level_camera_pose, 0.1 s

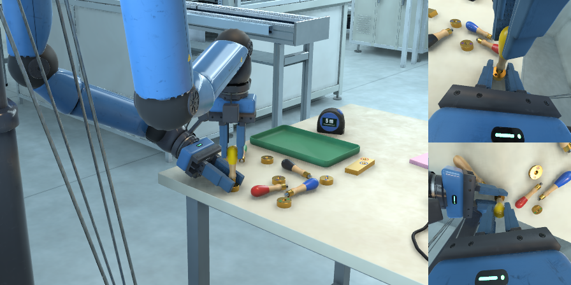R 37 463 1222, 0 100 0, 99 0 -13, 23. L 37 534 1221, 75 40 -52, -57 -1 -82, 29. Camera 1352, 0 34 94, 100 1 0
R509616555500600500599500487023 L509633555575540448443499418029

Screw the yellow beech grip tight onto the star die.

R509616555500600500599500487038 L509633555575540448443500418001
